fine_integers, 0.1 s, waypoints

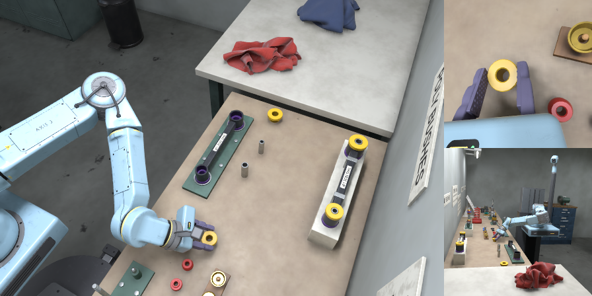R 299 -463 30, 34 -72 -61, -91 -42 -1, 39. Camera 58 -659 843, 51 30 -80, 46 -89 -4
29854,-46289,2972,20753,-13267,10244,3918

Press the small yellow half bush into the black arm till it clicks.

29766,-46309,3001,20752,-13257,10251,2895
